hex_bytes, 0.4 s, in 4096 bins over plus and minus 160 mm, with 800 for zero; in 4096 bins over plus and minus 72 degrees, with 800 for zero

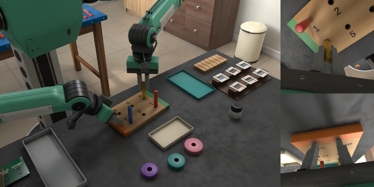R -108 628 672, 43 81 39, -67 0 74, 36. L -5 583 796, 0 100 0, -99 0 11, 13. Camera 1464, -2 61 79, 100 3 0

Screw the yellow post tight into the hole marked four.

801800800800800800ACF7FC8018048027FA784CB0
